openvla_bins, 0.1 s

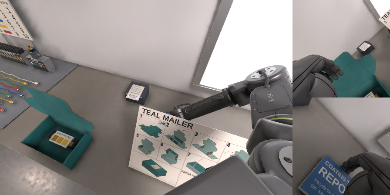R 156 119 751, 0 65 76, 31 -72 62, 70, tips 13 -1 105, 20 82 106, 5 82 106, -9 35 47, -18 35 43. L -397 136 300, 10 45 89, -34 85 -40, 62, tips 13 -2 105, 18 -76 105, 3 -77 105, -11 -77 102, -23 -78 91. Base. Camera 659, 0 -66 -76

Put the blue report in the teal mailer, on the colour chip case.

130 122 129 128 128 128 176 128 128 128 128 128 128 128 128 128 128 128 128 128 128 128 128 128 128 128 128 128 196 128 128 128 128 128 128 128 128 128 128 128 128 128 128 128 128 128 128
